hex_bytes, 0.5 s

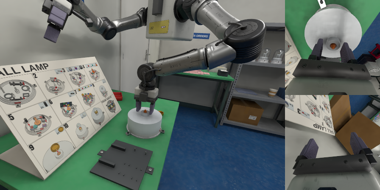R -307 -23 507, -2 76 -65, 63 -50 -60, 94. L 31 281 552, 0 100 0, 94 0 -34, 52. Base. Camera 380, 2 36 93, 100 -7 0

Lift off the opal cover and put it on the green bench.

8008008008008008000007F98008747FA8087FFE02800800800
